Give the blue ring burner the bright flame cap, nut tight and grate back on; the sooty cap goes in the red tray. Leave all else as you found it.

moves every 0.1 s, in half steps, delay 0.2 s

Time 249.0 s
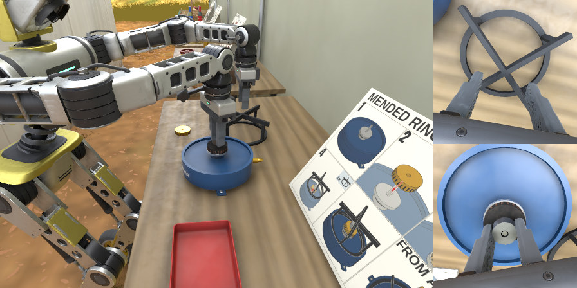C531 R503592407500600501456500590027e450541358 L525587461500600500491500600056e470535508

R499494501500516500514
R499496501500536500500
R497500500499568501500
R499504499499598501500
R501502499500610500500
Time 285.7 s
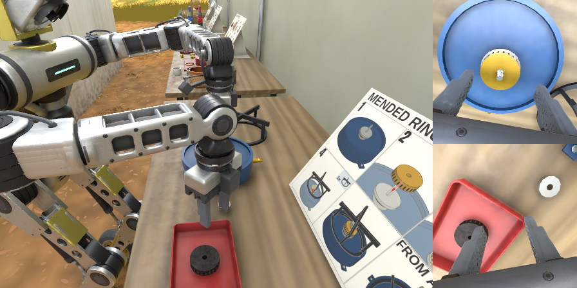C531 R503601351500600500567500574050e435547326 L505585411500600500491500600078e475532477

R517508554499536499500 L542496602
R517506551500534497500 L542506602
R513504541501526499500 L541514601
R507502527500518500500 L541516601
R504502513500510500500 L541516601
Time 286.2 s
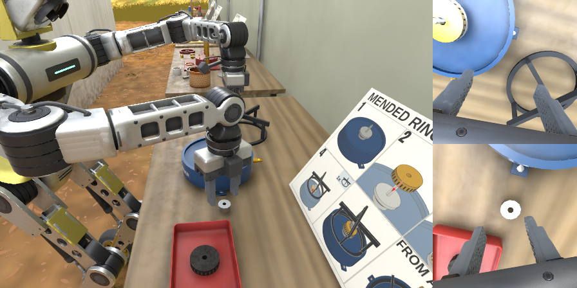C531 R507603365500600500587500550050e441547334 L516583438500600500491500600078e473532496

L539514596
R500500500 L531512576
L521508552
L510504527
hold
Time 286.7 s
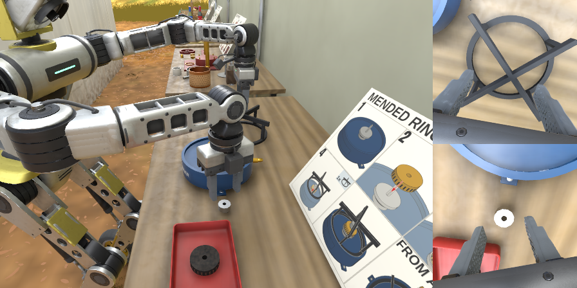C531 R507603367500600500589500546050e442547335 L525587460500600500491500600078e470535507

hold
hold
hold
R500514500
R499528499
R499540499
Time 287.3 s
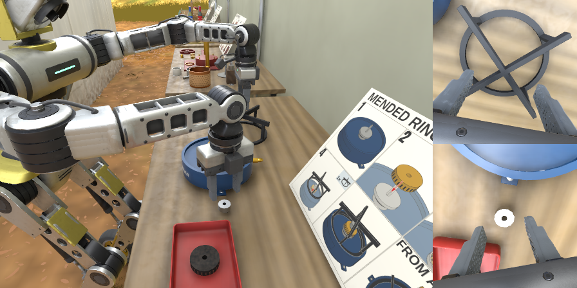C531 R507604367501600500589500546050e442548335 L525587461500600500491500600078e470535508

R500542500
R500536500
R500526500
R501514499
hold
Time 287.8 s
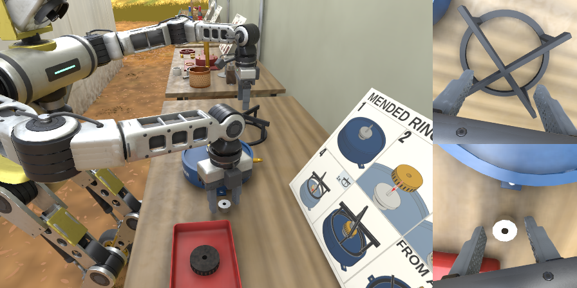C531 R507613366500600500589500546050e442552335 L525587461500600500491500600078e470535508

R500500500
hold
R500500500500500500460
R500500500500500500460
R500500500500500500460
R500500500500500500490
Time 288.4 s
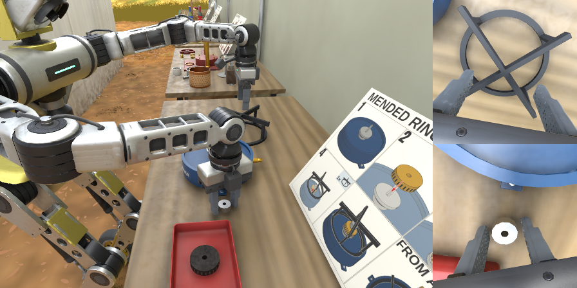C531 R507614366500600500589500546029e442553336 L525587461500600500491500600078e470535508

R500496500500500500490
R500480500500496500490
R500460503500490500500
R499444510500480500500
R499434518500470500500
R497434531500464500500
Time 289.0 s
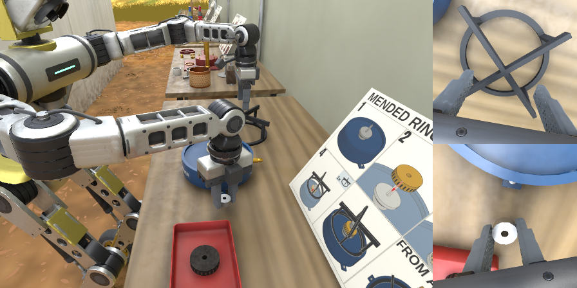C531 R507606367501600500585499553029e442549335 L525587461500600500491500600078e470535508

R496438541500464500500
R494446551499464501500
R493452558499464501500
R494458562500464500500
R494462565501464501500
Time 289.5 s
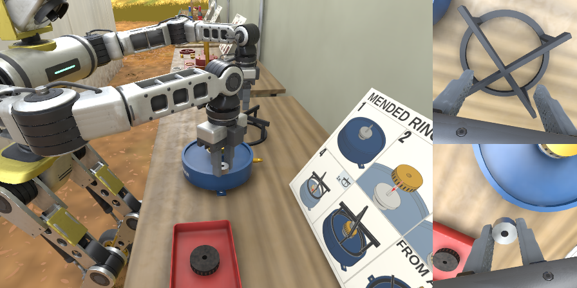C531 R506591379500600499562500578029e445542341 L525587461500600500491500600078e470535508

R494468568501464501500
R494470571500464500500
R493476569500466500500
R493484566500468500500
R496498555501472499500
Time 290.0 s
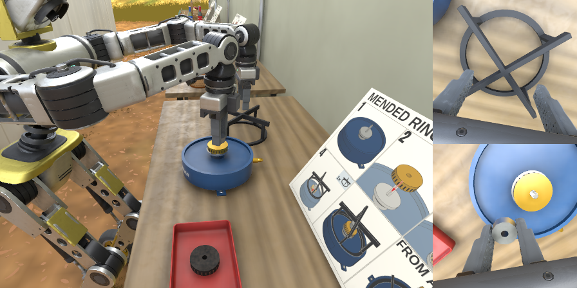C531 R504582397500600500533500594029e449537352 L525587461500600500491500600078e470535508

R497510542501478499500
R499522524500484500500
R499528510500488500500
R499520501
hold
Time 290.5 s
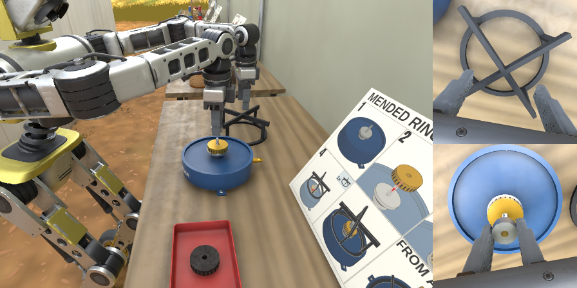C531 R503585407500600500514500599029e450539358 L525587461500600500491500600078e470535508

R500500500500500500500
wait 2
R500502500
R503504500
R503506500
R500508500
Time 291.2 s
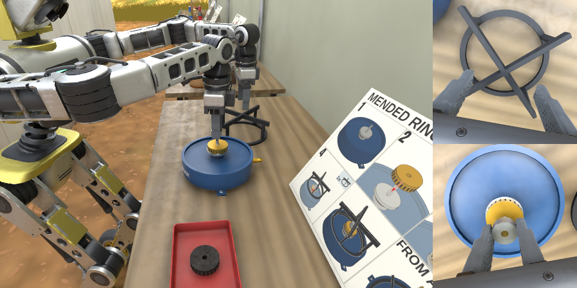C531 R503587407500600500513500599029e450539358 L525587461500600500491500600078e470535508

R500510500
R500510500
R500510500
R499510501
R499510501
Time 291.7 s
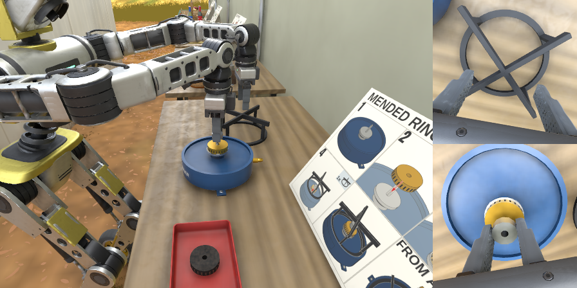C531 R503589407500600500513500599029e450541358 L525587461500600500491500600078e470535508

R500510500
R500510500
R500508500
R499504501
hold
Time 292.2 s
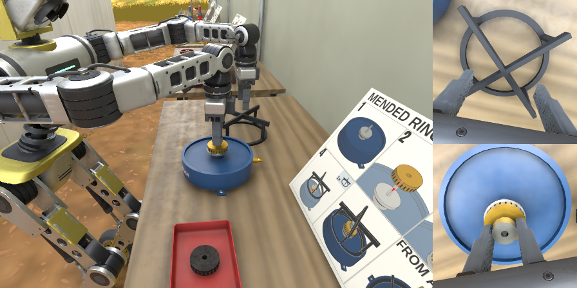C531 R503591407500600500513500599029e450542358 L525587461500600500491500600078e470535508

hold
R499504501500546500500
R499504501500592500500
R499504501500610500500
R499504501500612500500
R500504503500614500500
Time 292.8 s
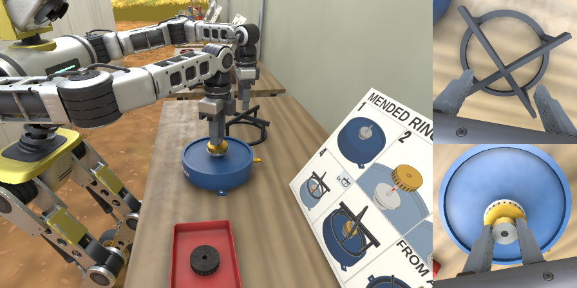C531 R503591407500600500561500579029e450542358 L525587461500600500491500600078e470535508

R500504503500614500500e500492503
R500504503500612500500
R500504503500612500500
R500504503500614500500
R500504503500614500500
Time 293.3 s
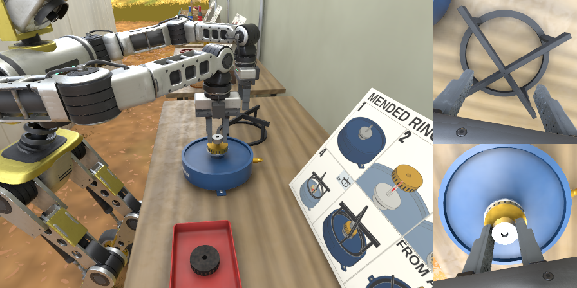C531 R503591407500600500599500487029e450540358 L525587461500600500491500600078e470536508

R500504503500612500500
R501504501500612500500
R501504501500614500500
R501504501499614499500
R501504501499612499500
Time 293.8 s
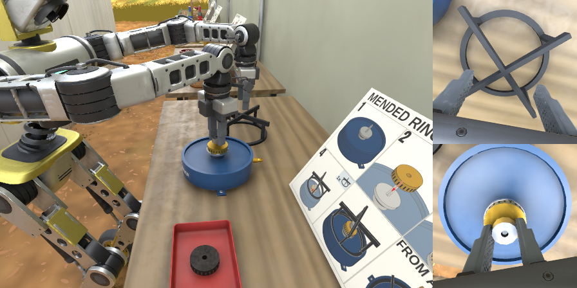C531 R503591407500600500539500408029e450540358 L525587461500600500491500600078e470536508

R501504501500612500500
R501504501500614500500
R501504501500614500500
R501504501500614500500
R501504501500614500500
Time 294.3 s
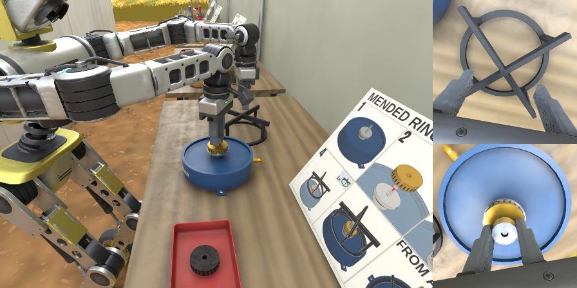C531 R503591407500600500441500419029e450539358 L525587461500600500491500600078e470536508

R501504501500612500500
R500504500500612500500
R500504500500614500500
R500504500499606501500
R500504500499568501500
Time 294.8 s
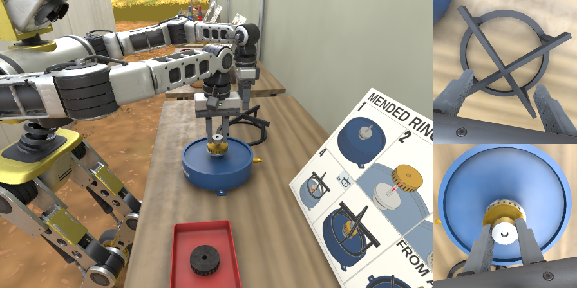C531 R503591407500600500400500510029e450538358 L525587461500600500491500600078e470536508

R500504500500526500500
hold
hold
R500502500500484500512
R500500500500464500500
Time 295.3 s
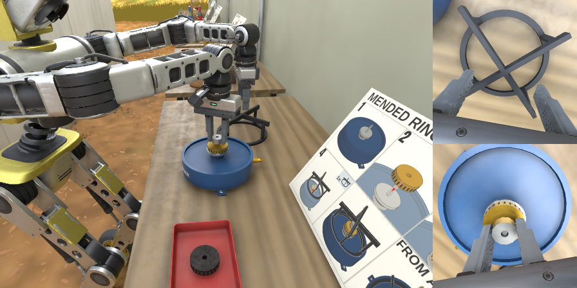C531 R503591407500600500408500538029e450538358 L525587461500600500491500600078e470536508

R500500500500432500500
R500498500500404500500
R500500500500392500500
R500500500500388500500
R500500500500388500500
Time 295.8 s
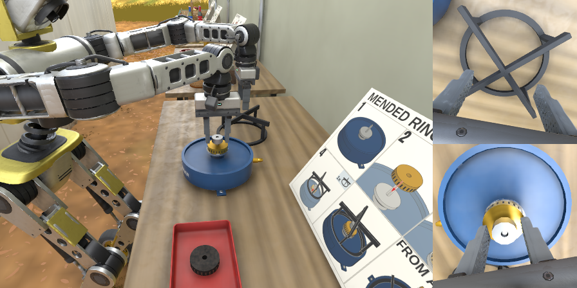C531 R503591407500600500404500472041e450538358 L525587461500600500491500600078e470536508

R500500500500388500500
R500500500500388500500
R500500500500388500500
R500500500500388500500
R500500500500386500500
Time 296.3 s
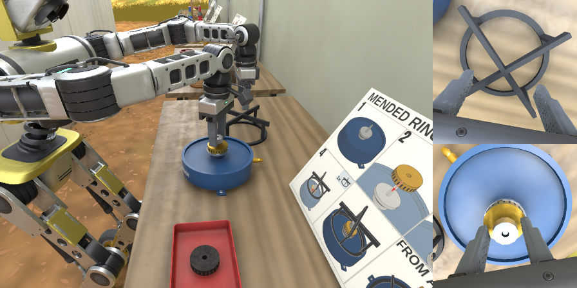C531 R503591407500600500476500403041e450539358 L525587461500600500491500600078e470536508

R500500500500386500500
R500500500500388500500
R500500500500388500500
R500500500500388500500
R501500499500388500500
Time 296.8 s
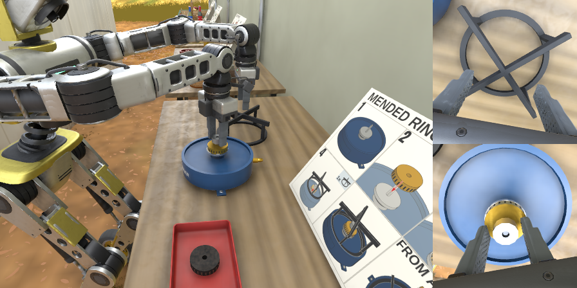C531 R503591407500600500572500431041e450540358 L525587461500600500491500600078e470536508

R501500499500388500500
R500500500500388500500
R499500501500388500500
R500500500500388500500
R501500499500388500500
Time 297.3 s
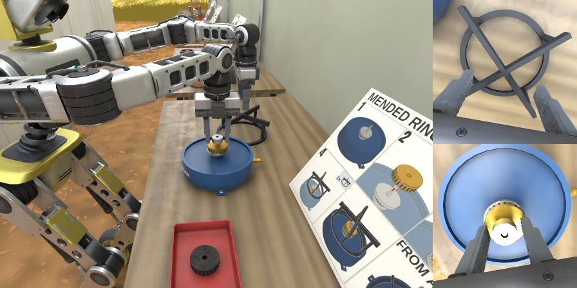C531 R503591407501600500596499527041e450541358 L525587461500600500491500600078e470536508

R500500500500388500500
R500500500499386501500
R500500500499386501500
R500500500500388500500
R500500500500388500500
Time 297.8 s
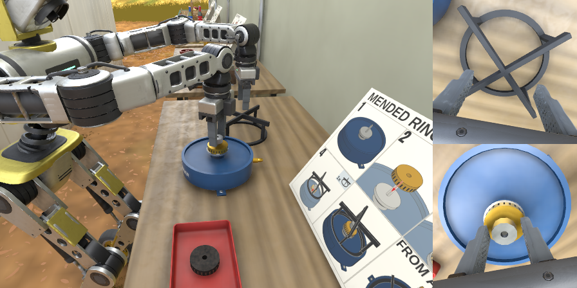C531 R503591407500600500524500597041e450541358 L525587461500600500491500600078e470536508

R500500500500396500500
R500500500500434500500
R500500500500476500500
hold
hold
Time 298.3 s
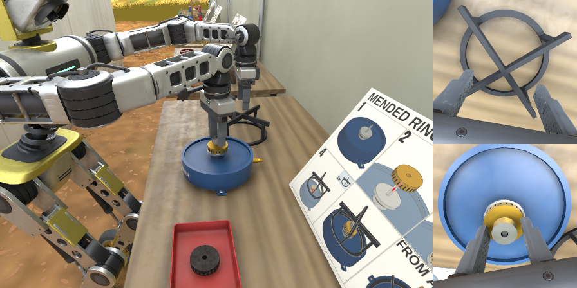C531 R503591407500600500455500589041e450541358 L525587461500600500491500600078e470536508

R500502500500516500460
R500502500500536500500
R500502500500568500500
R499502501500596500500
R499502501500608500500
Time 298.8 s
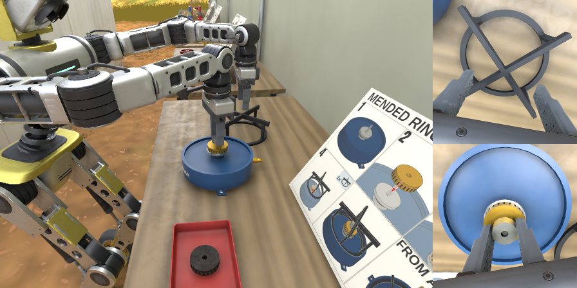C531 R503591407500600500481500598029e450541358 L525587461500600500491500600078e470536508

R499502501500612500500
R499502501500612500500
R500502503500612500500
R500502503500612500500
R500502503500612500500
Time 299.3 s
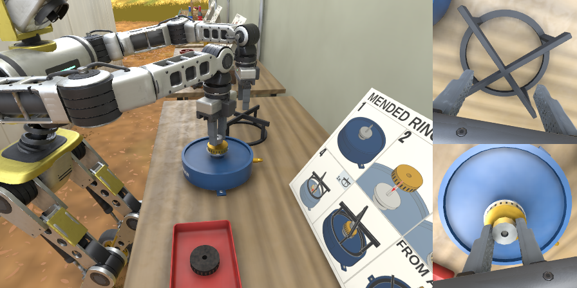C531 R503591407500600500574500567029e450541358 L525587461500600500491500600078e470536508

R500502503500614500500
R500502503500614500500
R500502503500612500500
R500502503500612500500
R500502503499612499500
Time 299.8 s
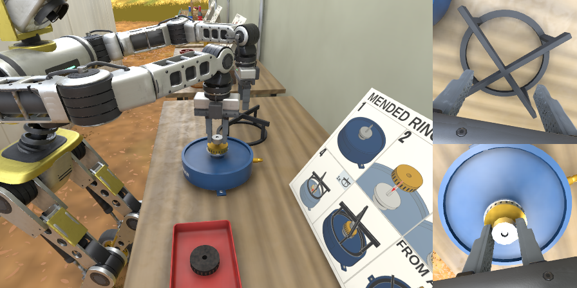C531 R503591407500600500595500469029e450541358 L525587461500600500491500600078e470536508

R500502503499612499500
R501502501500612500500
R501502501500612500500
R501502501499612499500
R501502501499612499500
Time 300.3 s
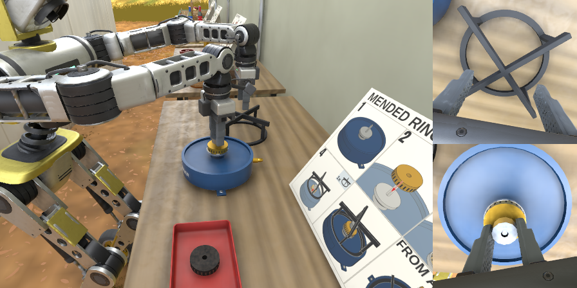C531 R503591407500600500521500402029e450540358 L525587461500600500491500600078e470536508

R501502501500614500500
R501502501500614500500
R501502501499612499500
R501502501500612500500
R501502501500612500500
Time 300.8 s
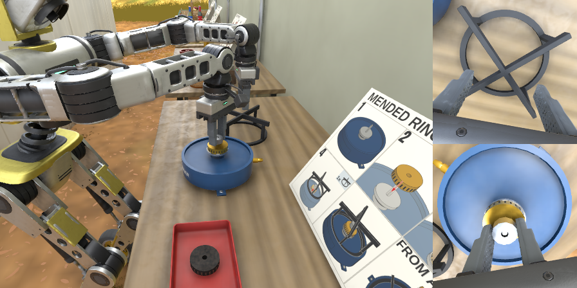C531 R503592407500600500426500433029e450540358 L525587461500600500491500600078e470536508

R501502501500612500500
R500502500500614500500
R500502500500606500500
R500502500500566500500
R500502500500524500500
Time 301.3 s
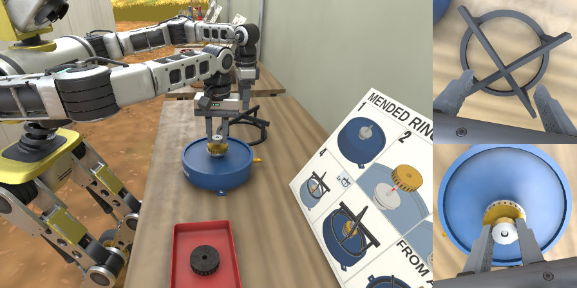C531 R503592407500600500404500529029e450539358 L525587461500600500491500600078e470536508

hold
hold
R500500500500484500512
R500500500500464500500
R500500500500432500500
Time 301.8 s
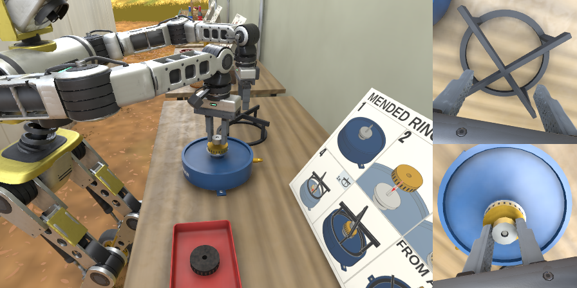C531 R503592407500600500406500535041e450539358 L525587461500600500491500600078e470536508

R500500500500404500500
R500500500500390500500
R500500500500388500500
R500500500500388500500
R500500500500386500500
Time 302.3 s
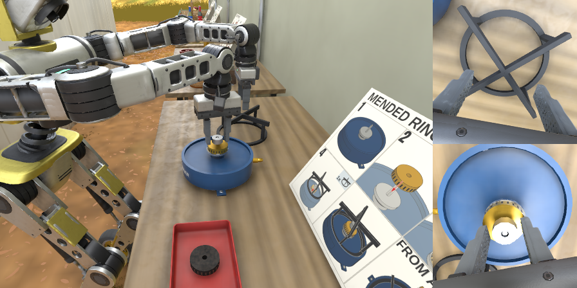C531 R503592407500600500412500453041e450540358 L525587461500600500491500600078e470536508

R500500500500386500500
R500500500500388500500
R500500500500388500500
R500500500500388500500
R500500500500388500500
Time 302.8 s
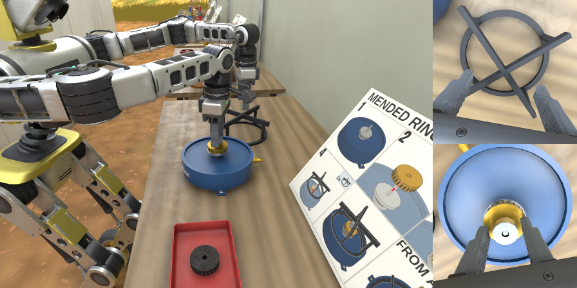C531 R503592407500600500497500400041e450540358 L525587461500600500491500600078e470536508

R500500500500388500500
R500500500500388500500
R500500500500388500500
R500500500500386500500
R500500500500386500500
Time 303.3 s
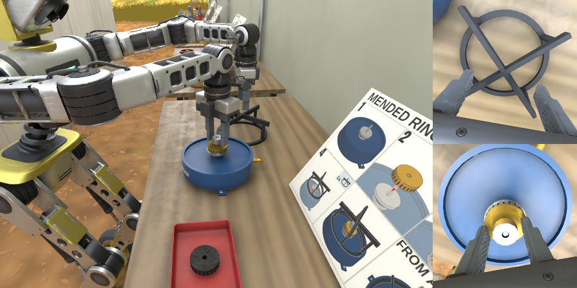C531 R503592407500600500585500447041e450541358 L525587461500600500491500600078e470536508

R500500500500388500500
R501500499500388500500
R501500499500388500500
R500500500500388500500
R500500500499388501500
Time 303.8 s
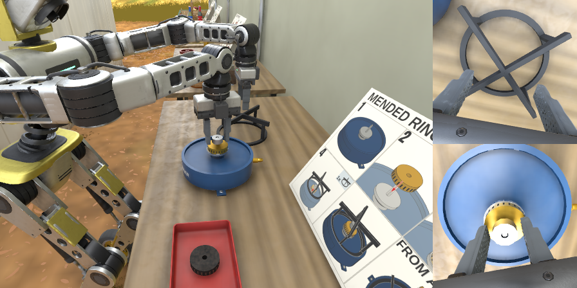C531 R503592407501600500588499547041e450541358 L525587461500600500491500600078e470536508

R500500500499388501500
R500500500501388501500
R499500501501388501500
R500500500500388500500
R501500501500394500500
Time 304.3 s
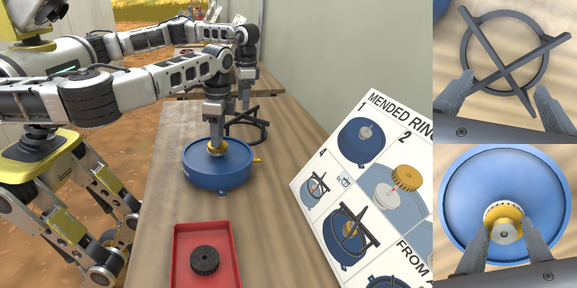C531 R503592407500600500504500600041e450542358 L525587461500600500491500600078e470536508

R500500500500432500500
hold
hold
hold
R500500500500516500460
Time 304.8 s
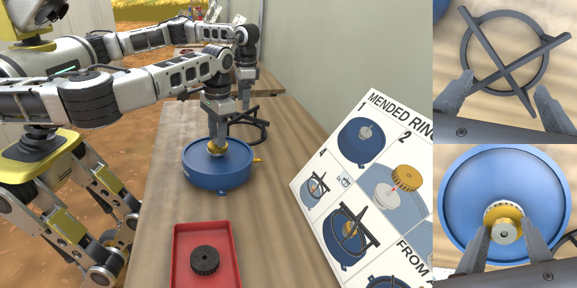C531 R503592407500600500455500589041e450542358 L525587461500600500491500600078e470536508

R500500500500536500500
R500502500500568500500
R500502503500596500500
R500502503500610500500
R500502503500612500500
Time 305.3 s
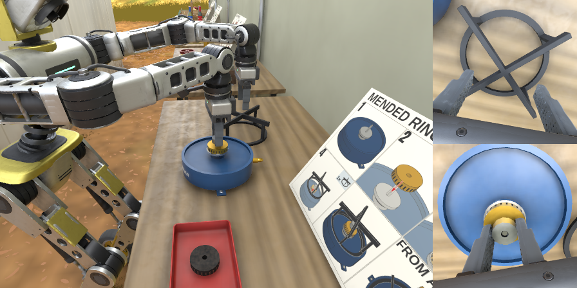C531 R503592407500600500501500600029e450542358 L525587461500600500491500600078e470536508

R500502503500612500500
R500502503500612500500
R500502503500612500500
R500502503500612500500
R500502503500612500500
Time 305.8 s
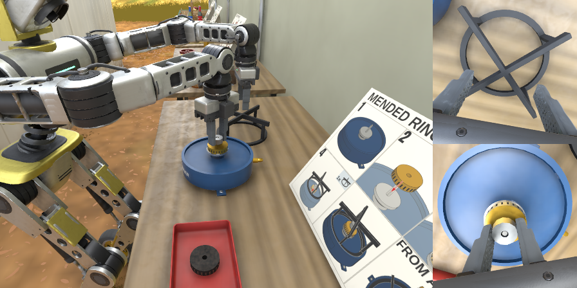C531 R503592407500600500587500550029e450542358 L525587461500600500491500600078e470536508

R500502503500612500500
R500502503500612500500
R500502503500614500500
R501502501500614500500
R501502501500612500500
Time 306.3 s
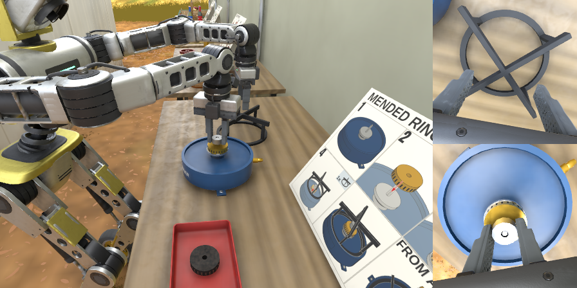C531 R503592407500600500586500450029e450541358 L525587461500600500491500600078e470536508

R501502501500612500500
R501502501499612501500
R501502501499612501500
R501502501500612500500
R501502501499614499500
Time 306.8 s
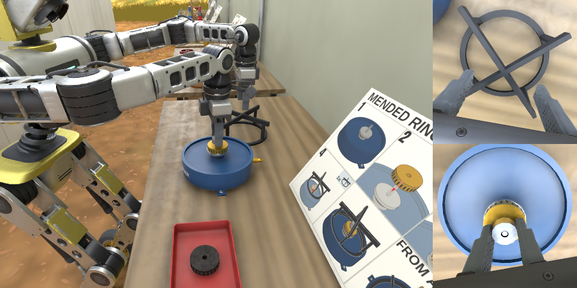C531 R503592407499600500500500400029e450541358 L525587461500600500491500600078e470536508

R501502501499614499500
R501502501499612499500
R501502501500612500500
R501502501500612500500
R501502501500612500500
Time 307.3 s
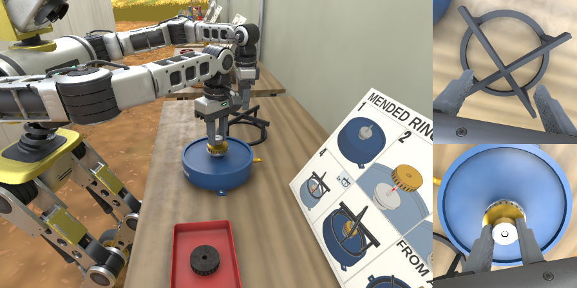C531 R503592407500600500414500450029e450540358 L525587461500600500491500600078e470536508

R501502501500612500500e501486504
R501502501500606500500
R501502501500566500500
R500502500500524500500
hold
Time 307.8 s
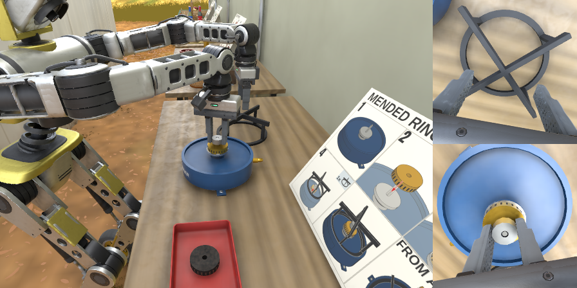C531 R503592407500600500407500537029e450538358 L525587461500600500491500600078e470536508

hold
R501500501500484500512
R501500501500464500500
R500500500500432500500
R499500499500404500500
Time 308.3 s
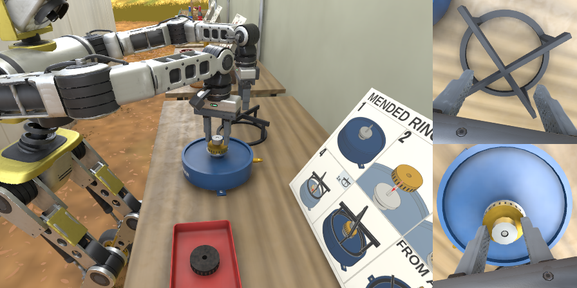C531 R503592407500600500404500527041e450538358 L525587461500600500491500600078e470536508

R500500500500390500500
R500500500500388500500
R500500500500388500500
R500500500500388500500
R500500500500388500500
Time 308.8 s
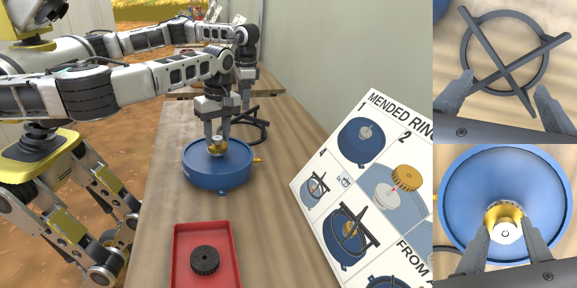C531 R503592407500600500424500435041e450539358 L525587461500600500491500600078e470536508

R500500500500388500500
R500500500500388500500
R500500500500386500500
R500500500500386500500
R500500500500388500500
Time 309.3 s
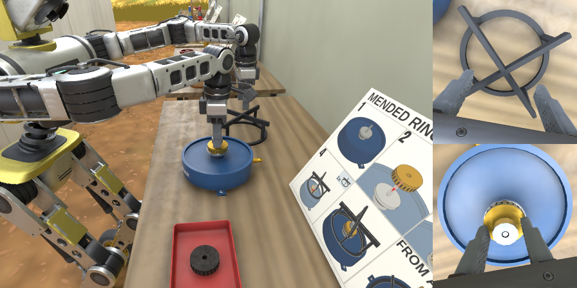C531 R503592407500600500518500402041e450540358 L525587461500600500491500600078e470536508

R500500500500388500500
R500500500500388500500
R500500500500388500500
R500500500500388500500
R500500500501388501500
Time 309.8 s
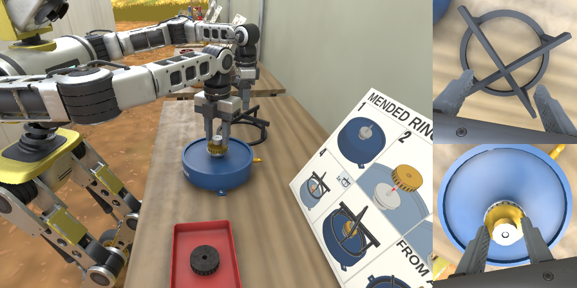C531 R503592407500600499594499466041e450541358 L525587461500600500491500600078e470536508

R500500500501388501500
R500500500500388500500
R500500500500386500500
R500500500500386500500
R500500500500388500500
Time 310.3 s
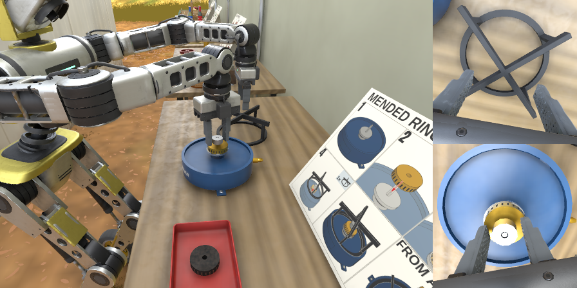C531 R503592407500600500577500564041e450541358 L525587461500600500491500600078e470536508

R500500500500388500500
R500500500500388500500
R500500500500388500500
R500500500500396500500
R500500500500434500500
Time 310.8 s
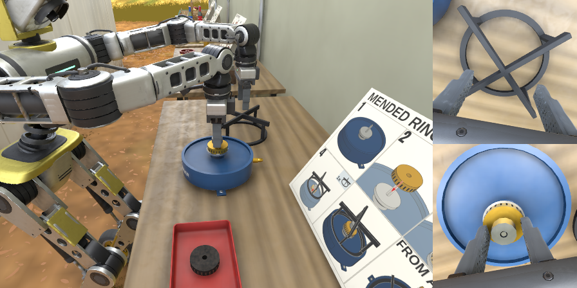C531 R503592407500600500483500599041e450542358 L525587461500600500491500600078e470536508

R500500500500476500500
hold
hold
R500502500500516500460
R500502500500536500500
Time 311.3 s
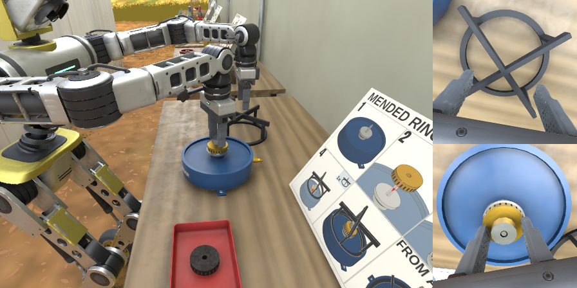C531 R503592407500600501455500589041e450542358 L525587461500600500491500600078e470536508

R499502501500568500500
R499502501500596500500
R499502501500608500500
R499502501500612500500
R499502501500614500500
